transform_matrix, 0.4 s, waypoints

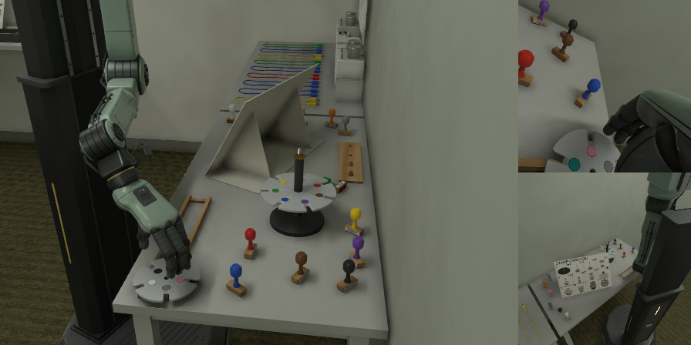R 386 -250 75, 0 0 -100, 99 -12 0, 101, tips 19 -3 149, 27 118 150, 5 116 150, -16 119 145. Base. Camera 1007 -879 728, -46 75 -47, 86 52 0
matrix: 0.117 0.993 -0.001 0.386 0.993 -0.117 -0.001 -0.250 -0.002 -0.001 -1.000 0.075; gripper: 0.101; thumb: 0.019 -0.003 0.149; index: 0.027 0.118 0.150; middle: 0.005 0.116 0.150; ring: -0.016 0.119 0.145
base: 0.000 0.000 0.000

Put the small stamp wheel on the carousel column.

matrix: -0.184 0.983 -0.001 0.394 0.983 0.184 -0.001 -0.254 0.000 -0.001 -1.000 0.079; gripper: 0.115; thumb: 0.018 -0.026 0.140; index: 0.027 0.140 0.139; middle: 0.005 0.140 0.141; ring: -0.016 0.139 0.137
